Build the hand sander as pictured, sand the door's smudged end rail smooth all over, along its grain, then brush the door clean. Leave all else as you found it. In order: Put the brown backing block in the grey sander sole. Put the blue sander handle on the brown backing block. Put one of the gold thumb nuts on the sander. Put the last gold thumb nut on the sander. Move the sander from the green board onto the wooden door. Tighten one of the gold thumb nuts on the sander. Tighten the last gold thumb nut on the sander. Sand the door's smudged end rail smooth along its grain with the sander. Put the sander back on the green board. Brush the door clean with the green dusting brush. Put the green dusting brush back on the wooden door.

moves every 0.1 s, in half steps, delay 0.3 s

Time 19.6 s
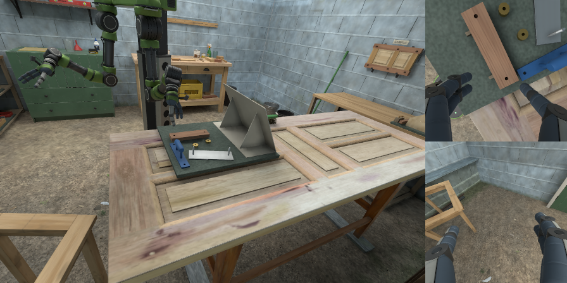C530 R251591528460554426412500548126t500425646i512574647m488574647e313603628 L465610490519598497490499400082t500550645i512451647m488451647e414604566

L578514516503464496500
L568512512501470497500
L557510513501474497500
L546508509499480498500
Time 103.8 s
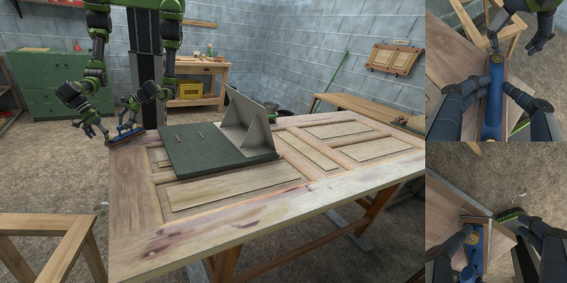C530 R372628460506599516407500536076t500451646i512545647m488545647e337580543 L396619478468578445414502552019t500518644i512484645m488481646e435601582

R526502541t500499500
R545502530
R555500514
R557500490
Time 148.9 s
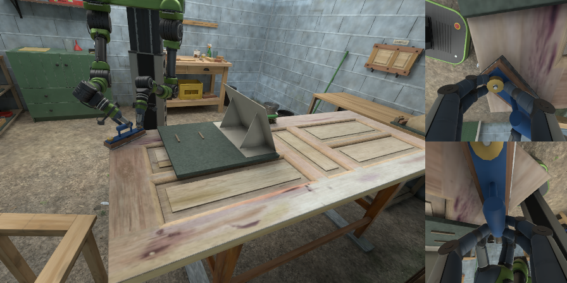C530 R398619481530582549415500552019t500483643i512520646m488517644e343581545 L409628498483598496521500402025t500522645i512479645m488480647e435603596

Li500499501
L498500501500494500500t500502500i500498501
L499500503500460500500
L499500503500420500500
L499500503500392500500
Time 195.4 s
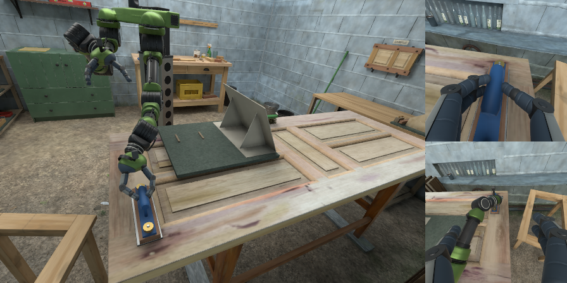C530 R404552444542557430414500449124t500429646i512570647m488570646e348564545 L454620364544554428414503450018t500516642i512483645m488479646e429592494

L487528533
L509528478
L531530425
L548530386
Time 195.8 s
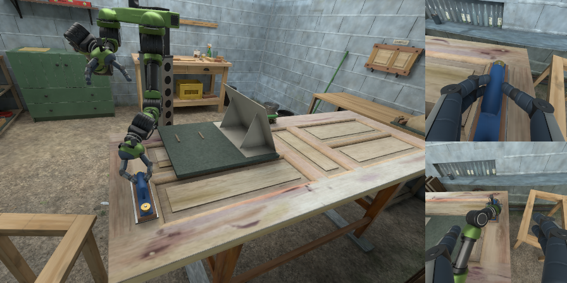C530 R404552445542557429414500449124t500429646i512570647m488570646e348564545 L447620382544554428414503450018t500516642i512483645m488479646e425608511

L551530383
L542530407
L518530463
L493528517
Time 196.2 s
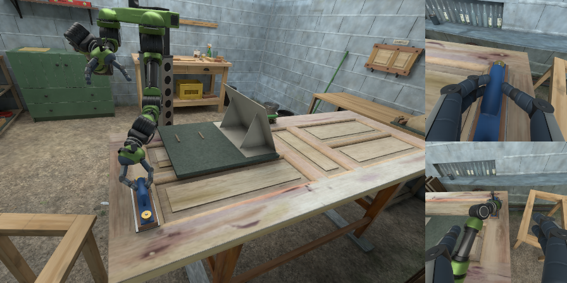C530 R403552445542557429414500449124t500429646i512570647m488570646e348564545 L451620370544554428414503450018t500515642i512483645m488479646e427601504

L466530569
L447530607
L445528613
L456528589
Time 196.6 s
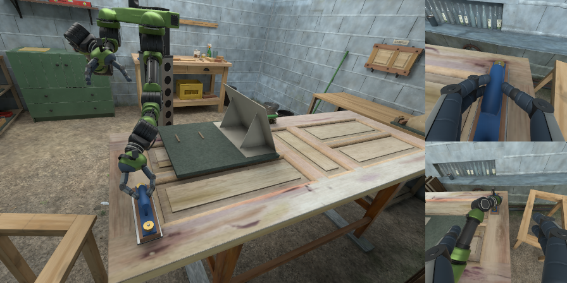C530 R404552445542557429414500449124t500429646i512570647m488570646e348564545 L454620365544554428414503450018t500516642i512483645m488479646e429593495

L482528533
L507528477
L532528423
L550530386
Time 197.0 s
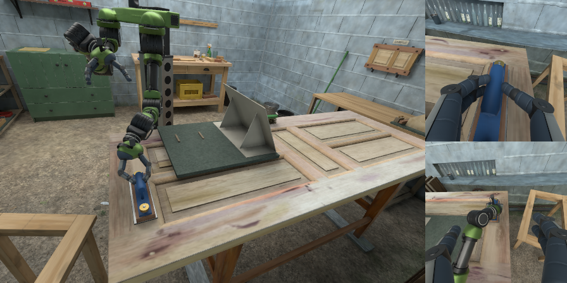C530 R404552445542557429414500449124t500429646i512570647m488570646e348564545 L446620381544554428414503450018t500516642i512483645m488479646e424608511

L553530384
L543530409
L523530456
L502530499
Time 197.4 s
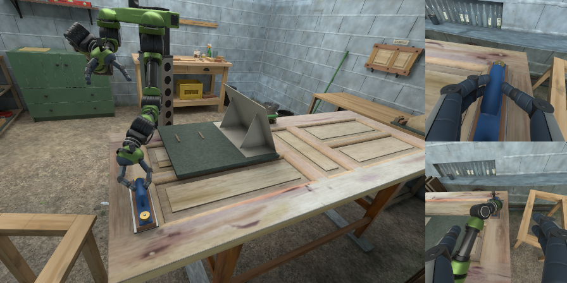C530 R403552445542557429414500449124t500429646i512570647m488570646e348564545 L450620370544554428414503450018t500515642i512483645m488479646e426601503

L476530547
L455530588
L430530633
L415528662
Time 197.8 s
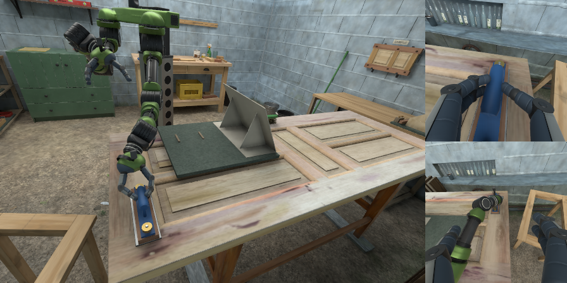C530 R404552445542557429414500449124t500429646i512570647m488570646e348564545 L453620363544554428414503450018t500516642i512483645m488479646e429591494

L404528685
L398528701
L394528710
L392528711
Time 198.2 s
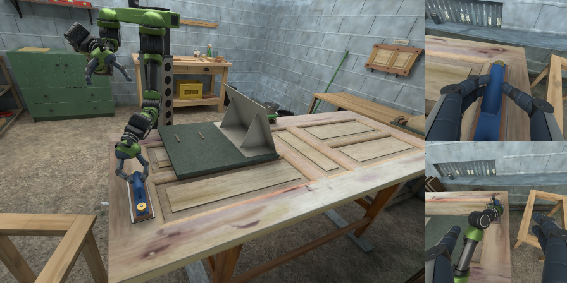C530 R404552445542557429414500449124t500429646i512570647m488570646e348564545 L442620385544554428413503450018t500516642i512483645m488479646e423608511

L397528702
L406528689
L419526665
L431526639
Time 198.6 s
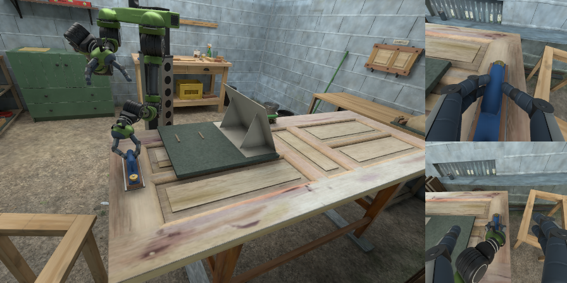C530 R404552445542557429414500449124t500429646i512570647m488570646e348564545 L424620419544553428413503450018t500516642i512483645m488479646e416623542

L449526602
L465526570
L480526538
hold
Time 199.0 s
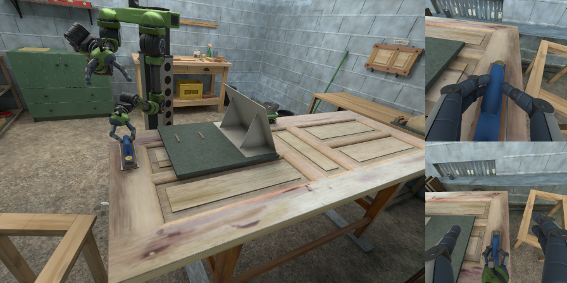C530 R404552445542557429414500449124t500429646i512570647m488570646e348564545 L410620446544553428413503450018t500516642i512483645m488479646e416626569

L497526508
hold
hold
L505526491
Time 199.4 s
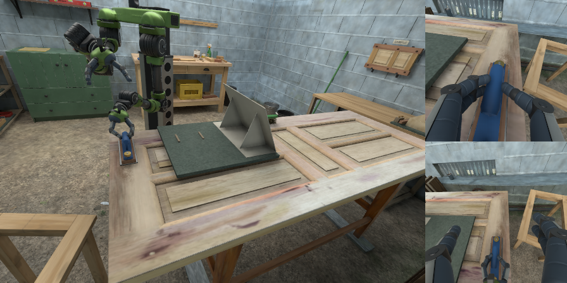C530 R404552445542557429414500449124t500429646i512570647m488570646e348564545 L407620452544554428413503450018t500516642i512483645m488479646e418625576

L511526472
L525526437
L543526395
L562528355
L575528327
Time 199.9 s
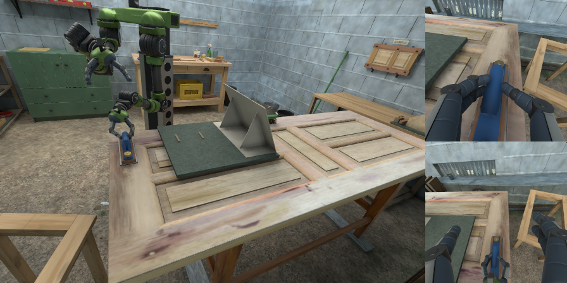C530 R403552445542557429414500449124t500429646i512570647m488570646e348564545 L407620452544554428413503450018t500515642i512482645m488479646e418625575

L584528305
L592528288
L597528279
L596528277
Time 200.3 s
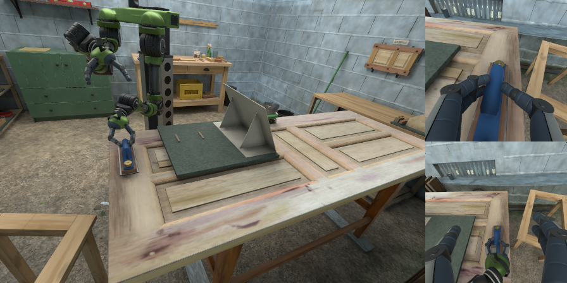C530 R403552445542557429414500449124t500429646i512570647m488570646e348564545 L415620432544554428414503450018t500515642i512482645m488479646e415625557

L592528288
L585528302
L578528328
L566530354
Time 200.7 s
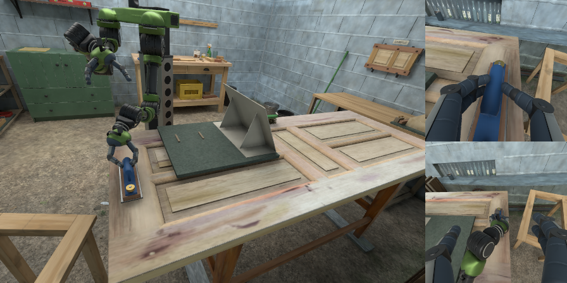C530 R403552445542557429414500449124t500429646i512570647m488570646e348564545 L430620396544554428414503450018t500515642i512482645m488479646e418616525

L550530392
L534530426
L515530471
L495530509
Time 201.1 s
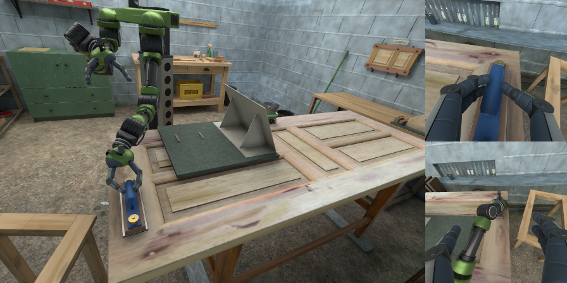C530 R403552445542557429414500449124t500429646i512570647m488570646e348564545 L443620366544554428414504450018t500515642i512482645m488479646e424596498

L476530551
L455530592
L434530636
L419530665
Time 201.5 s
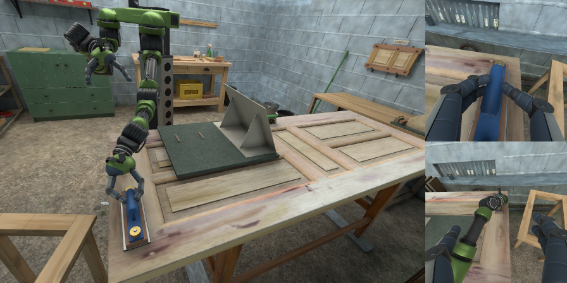C530 R404552445542557429414500449124t500429646i512570647m488570646e348564545 L446620359544554428414503450018t500516642i512483645m488479646e426588491

L409528687
L401528702
L399528712
L397528713
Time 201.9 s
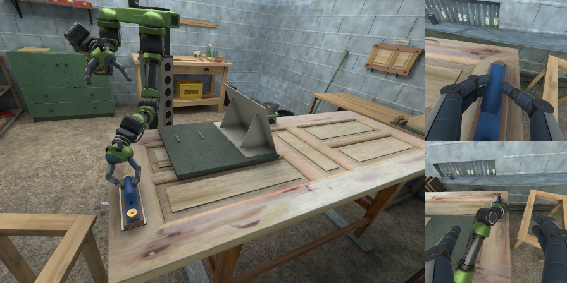C530 R404552445542557429414500449124t500429646i512570647m488570646e348564545 L437620378544554428413503450018t500516642i512483645m488479646e421607509

L402528704
L409528690
L422526666
L436526641
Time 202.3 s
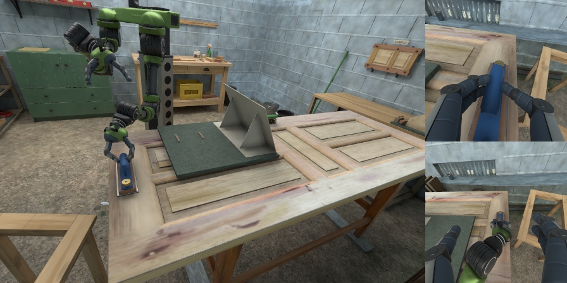C530 R404552445542557429414500449124t500429646i512570647m488570646e348564545 L420620412544553428413503450018t500516642i512483645m488479646e415622540

L452526605
L470526567
L490526516
L509526467
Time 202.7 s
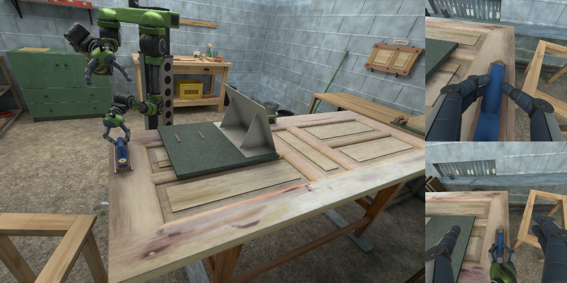C530 R404552445542557429414500449124t500429646i512570647m488570646e348564545 L405620441544553428413503450018t500516642i512483645m488479646e416626565

L525526417
L538526380
L543528376
L535526401
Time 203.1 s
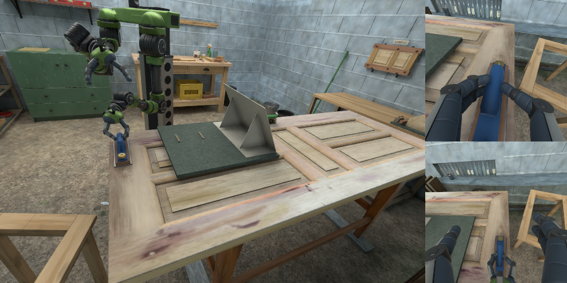C530 R404552445542557429414500449124t500429646i512570647m488570646e348564545 L402620448544554428413503450018t500515642i512482645m488479646e417626569

L513526458
L491526513
L463526566
L444526602
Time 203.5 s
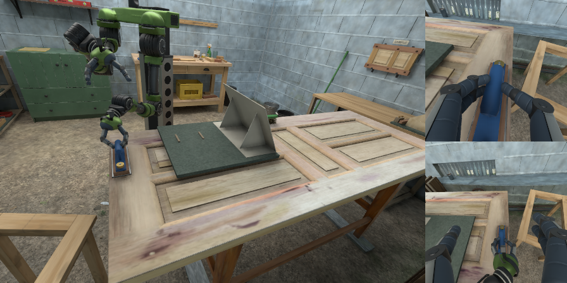C530 R403552445542557429414500449124t500429646i512570647m488570646e348564545 L407620430544554428414503450018t500515642i512482645m488479646e414625554

L441526610
L453526591
L473526555
hold
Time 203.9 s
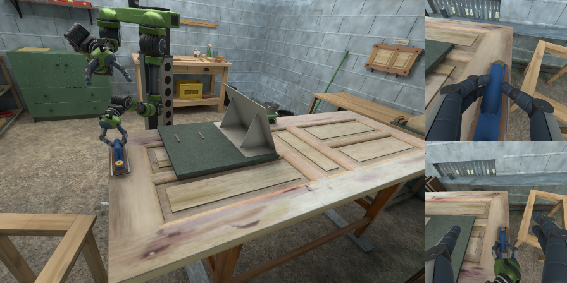C530 R404552444542557430414500449124t500429646i512570647m488570646e348564545 L403620437544554428414503450018t500515642i512483645m488479646e414626560

L496526511
hold
hold
L507526483
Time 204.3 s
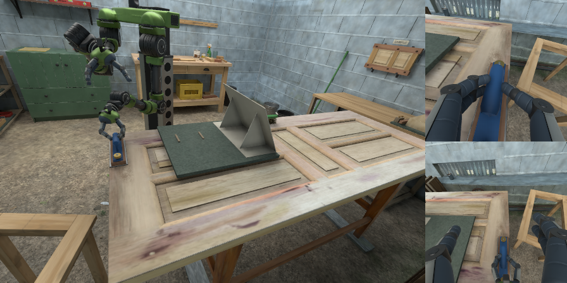C530 R404552445542557429414500449124t500429646i512570647m488570646e348564545 L397620448544554428413503450018t500516642i512483645m488479646e417626568

L521526455
L539526415
L557528382
L559528381
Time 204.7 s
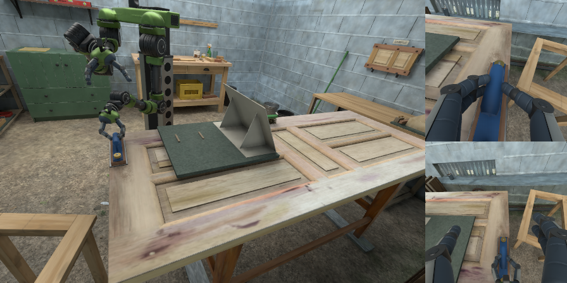C530 R404552445542557429414500449124t500429646i512570647m488570646e348564545 L397620448543554428413503450018t500515642i512482645m488479646e417626568

L548526406
L521526461
L496528515
L471528569
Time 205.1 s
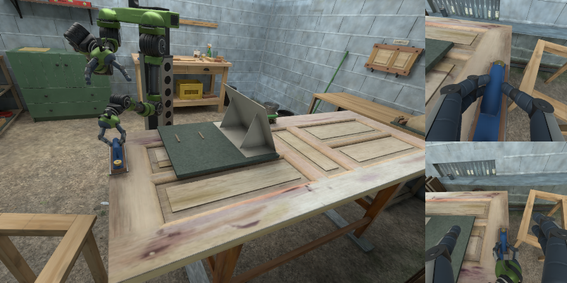C530 R403552445542557429414500449124t500429646i512570647m488570646e348564545 L404620433544554428414503450018t500515642i512482645m488479646e414625556

L456526607
L450526614
L461526591
L482526542
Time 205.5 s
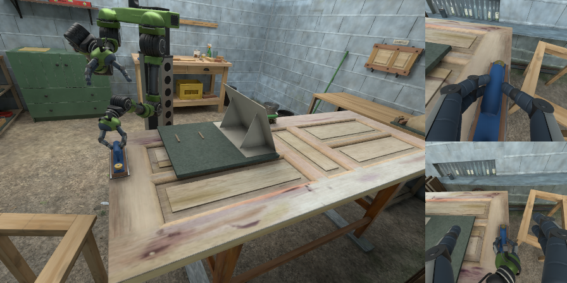C530 R404552444542557430414500449124t500429646i512570647m488570646e348564545 L405620432544554428414503450018t500516642i512483645m488479646e414625556

L503526496
L523526447
L541526405
L563528357
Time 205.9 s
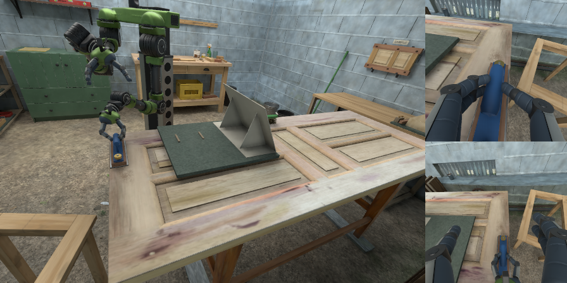C530 R404552445542557429414500449124t500429646i512570647m488570646e348564545 L398620447544554428413503450018t500516642i512483645m488479646e417626568

L578528328
L589528305
L595528291
L600528282
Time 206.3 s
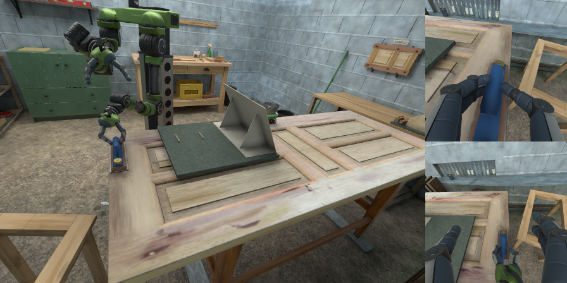C530 R403552445542557429414500449124t500429646i512570647m488570646e348564545 L403620435544554428413503450018t500515642i512482645m488479646e414625558

L601528279
L597528290
L591528304
L580530329
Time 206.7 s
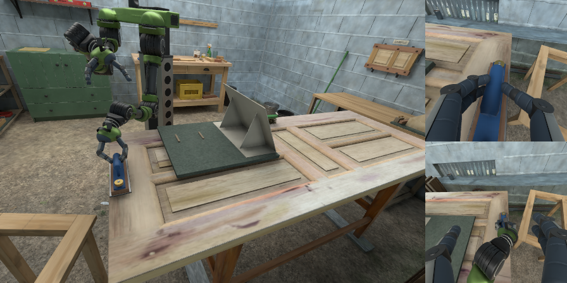C530 R403552445542557429414500449124t500429646i512570647m488570646e348564545 L418620402544554428414503450018t500515642i512482645m488479646e414618530

L568530355
L552530391
L535530426
L512530479
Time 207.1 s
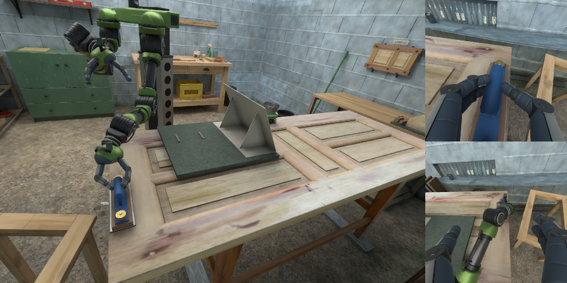C530 R403552445542557429414500449124t500429646i512570647m488570646e348564545 L433620368544554428414504450018t500515642i512482645m488479646e419599500

L491530528
L470530576
L454530613
L451528616
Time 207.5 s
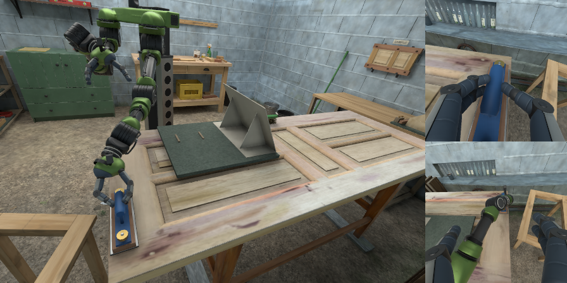C530 R404552445542557429414500449124t500429646i512570647m488570646e348564545 L439620355544554428414503450018t500515642i512483645m488479646e423583487

L460528592
L485528534505498502500
L508528479
L529530426
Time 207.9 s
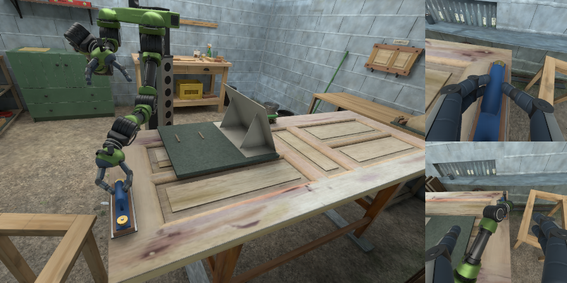C530 R404552445542557429414500449124t500429646i512570647m488570646e348564545 L433620370544554428413503450018t500516642i512483645m488479646e419601502

L547530389
L552530382
L544530402
L520530457
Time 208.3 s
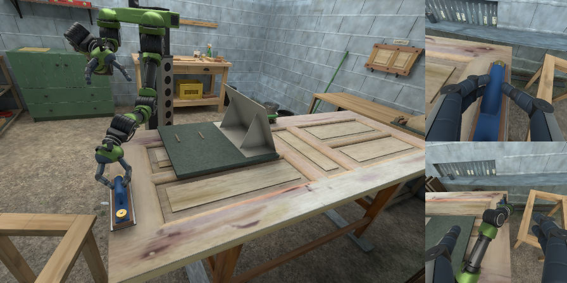C530 R403552445542557429414500449124t500429646i512570647m488570646e348564545 L432620371544554428414503449018t500515642i512482645m488479646e419602503

L495530513
L470530567
L450530605
L446528614
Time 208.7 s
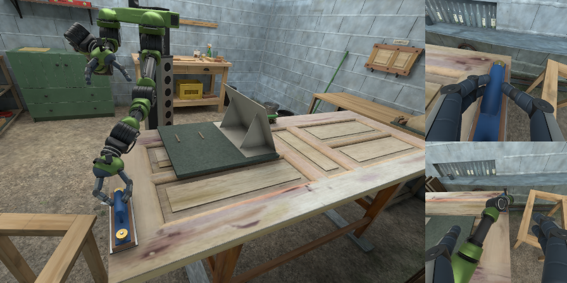C530 R403552445542557429414500449124t500429646i512570647m488570646e348564545 L438620356544554429414503449018t500515642i512482645m488479646e422583487

L453528597
L471528560
L483528530
hold
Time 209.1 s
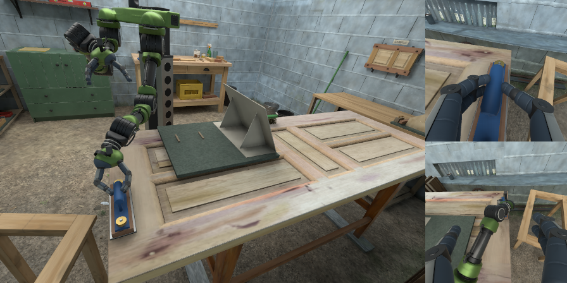C530 R404552445542557429414500449124t500429646i512570647m488570646e348564545 L432620369544554428414503449018t500516642i512483645m488479646e419600501

hold
hold
L508528480
L520528453
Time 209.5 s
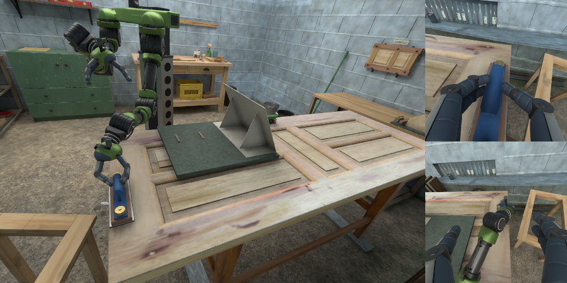C530 R404552445542557429414500449124t500429646i512570647m488570646e348564545 L429620376544554428414503449018t500516642i512483645m488479646e417606508

L537528414
L551530383
L552530382
L547530403
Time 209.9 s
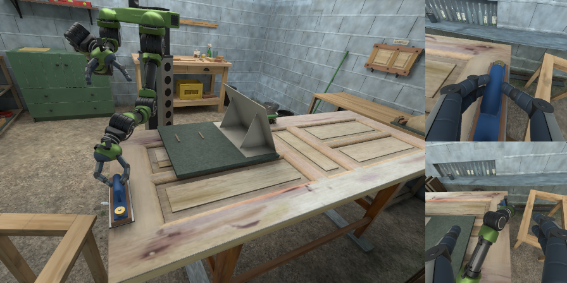C530 R403552445542557429414500449124t500429646i512570647m488570646e348564545 L429620374544554428414503449018t500515642i512482645m488479646e418604506

L527530450
L505530497
L483530548
L464530588
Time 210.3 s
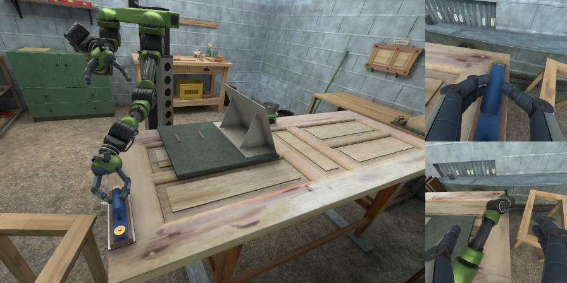C530 R403552445542557429414500449124t500429646i512570647m488570646e348564545 L436620357544554429414503449018t500515642i512482645m488479646e421585489

L444528633
L428528665
L417528690
L411528704
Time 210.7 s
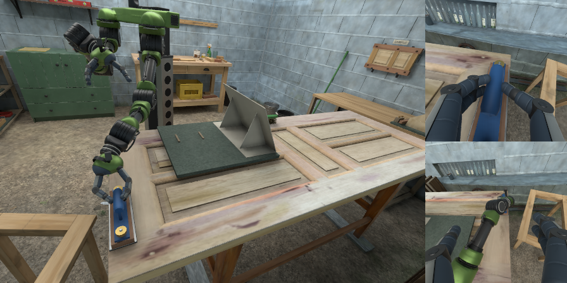C530 R404552444542557430414500449124t500429646i512570647m488570646e348564545 L435620361544554428414503449018t500516642i512483645m488479646e421592493

L407528715
L408528716
L412528710
L418528696
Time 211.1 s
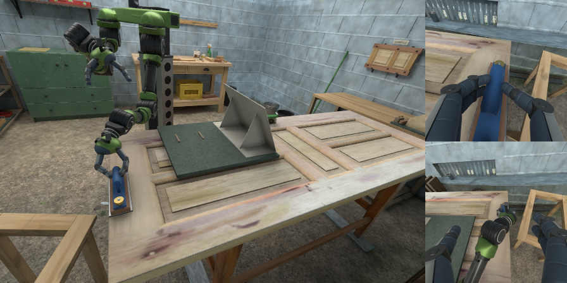C530 R404552445542557430414500449124t500429646i512570647m488570646e348564545 L422620390544554428414503450018t500516642i512483645m488479646e415614520

L429526671
L439526646
L454526608
L469526575
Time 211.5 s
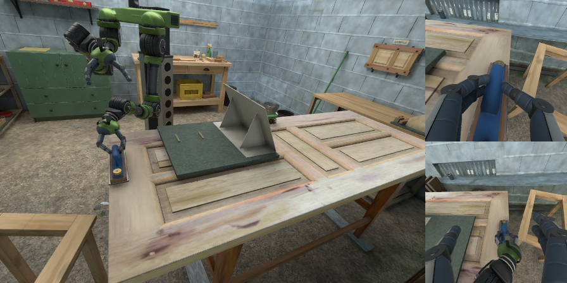C530 R404552445542557429414500449124t500429646i512570647m488570646e348564545 L406620426544553428414503450018t500516642i512483645m488479646e413624550

L488526530
L506526493
L524526449
L543526409
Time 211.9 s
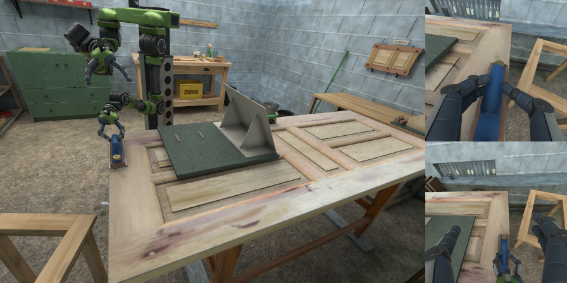C530 R404552445542557429414500449124t500429646i512570647m488570646e348564545 L397620446544553428414503450018t500516642i512483645m488479646e416626566

L565526361
L577528331
L590528307
L596528293
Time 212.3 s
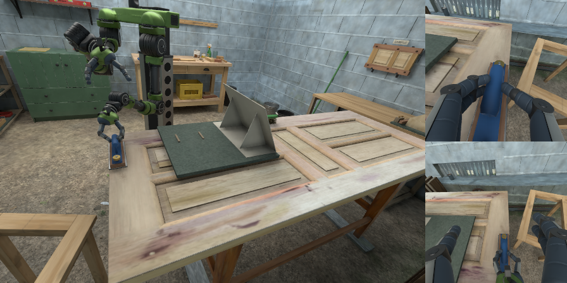C530 R403552445542557429414500449124t500429646i512570647m488570646e348564545 L399620441544554428414503449018t500515642i512482645m488479646e415626562

L603528283
L604528280
L601528288
L594528302
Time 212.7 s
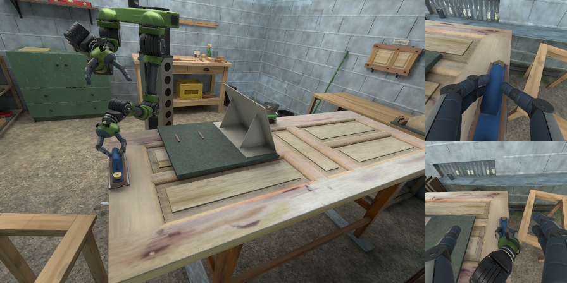C530 R403552445542557429414500449124t500429646i512570647m488570646e348564545 L412620412544554429414503449018t500515642i512482645m488479646e413621538

L581528326
L571530351
L553530388
L540530421
